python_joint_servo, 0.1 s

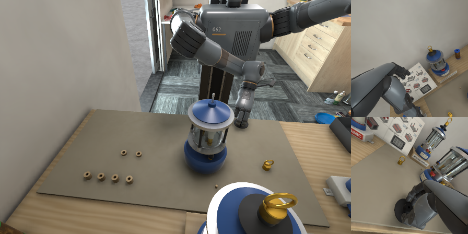R joints 97 18 -106 128 57 -96 157, 355 69 33, 4 -2 -100, 93 -37 4, 32, tips 17 23 123, 26 71 125, 6 71 125, -13 40 67. L joints 109 56 -57 66 -99 97 -148, 610 120 500, -1 0 -100, -100 0 1, 96, tips 17 13 122, 29 -106 123, 6 -107 125, -18 -107 121. Torso joints 652. Base. Camera 952 -176 562, -75 -7 -66, -8 100 -2
right.servo_j([1.687, 0.319, -1.849, 2.242, 0.996, -1.680, 2.740])
right.gripper.move(0.032)
right.move_thumb(0.017, 0.023, 0.123)
right.move_index(0.026, 0.071, 0.125)
right.move_middle(0.006, 0.071, 0.125)
right.move_ring(-0.013, 0.040, 0.067)
left.servo_j([1.894, 0.986, -0.997, 1.147, -1.734, 1.688, -2.579])
left.gripper.move(0.096)
left.move_thumb(0.017, 0.013, 0.122)
left.move_index(0.029, -0.106, 0.123)
left.move_middle(0.006, -0.107, 0.125)
left.move_ring(-0.018, -0.107, 0.121)
torso.move(0.652)
base.move(0.000, 0.000, 0.000)

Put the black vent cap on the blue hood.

right.gripper.move(0.024)
right.move_thumb(0.017, 0.027, 0.123)
right.move_index(0.026, 0.068, 0.124)
right.move_middle(0.006, 0.066, 0.124)
